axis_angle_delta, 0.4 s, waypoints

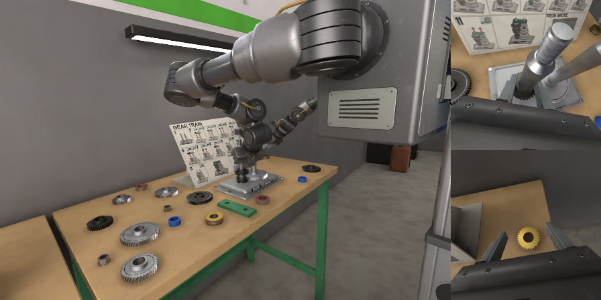R 777 -336 63, 69 15 -71, 22 -98 0, 80. L 520 72 92, 68 -20 -71, -29 -96 0, 36. Base. Camera -150 630 358, 79 -57 -22, -60 -80 -6

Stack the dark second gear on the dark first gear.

right position: 0.0 0.0 0.0
left position: 0.0 0.0 -1.4; rotation: -0.73 -0.15 -0.67 0.2; gripper: 0.1
base: 0.0 0.0 0.0
